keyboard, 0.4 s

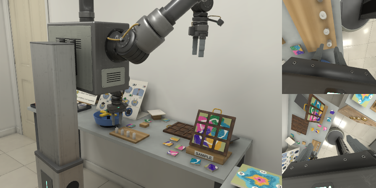R 254 77 1070, 0 100 0, 1 0 -100, 110. L -139 536 1386, 0 100 0, -88 0 -48, 35. Base. Camera 1415, 0 24 97, 100 -2 0

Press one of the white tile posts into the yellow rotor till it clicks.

L> d1 f35
